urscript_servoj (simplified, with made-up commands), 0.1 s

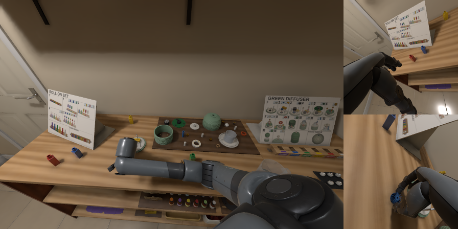R joints 33 17 -54 96 8 -78 41, 558 26 19, 1 -15 -99, 93 35 -4, 13, tips 16 25 123, 25 63 125, 6 45 64, -14 43 56. L joints -6 57 37 135 66 -99 20, 427 428 291, 0 1 -100, -100 0 0, 96, tips 17 13 122, 29 -106 123, 6 -107 125, -18 -107 121. Torso joints 704. Base. Head -25 38. Camera 128 -37 612, 71 -33 -62, -43 -90 0
right: servoj([0.5708, 0.2979, -0.9386, 1.6764, 0.1384, -1.3595, 0.7149])
right: rq_move(222)
right: set_thumb([0.016, 0.025, 0.123])
right: set_index([0.025, 0.063, 0.125])
right: set_middle([0.006, 0.045, 0.064])
right: set_ring([-0.014, 0.043, 0.056])
left: servoj([-0.1055, 0.9938, 0.6445, 2.3529, 1.1605, -1.7310, 0.3432])
left: rq_move(0)
left: set_thumb([0.017, 0.013, 0.122])
left: set_index([0.029, -0.106, 0.123])
left: set_middle([0.006, -0.107, 0.125])
left: set_ring([-0.018, -0.107, 0.121])
set_torso([0.704])
set_base([0.000, 0.000, 0.0000])
set_head([-0.4403, 0.6670])

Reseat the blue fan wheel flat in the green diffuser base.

right: rq_move(218)
right: set_thumb([0.016, 0.024, 0.123])
right: set_index([0.025, 0.065, 0.125])
right: set_ring([-0.013, 0.043, 0.056])
set_base([0.000, 0.000, -0.0001])
set_head([-0.4379, 0.6670])
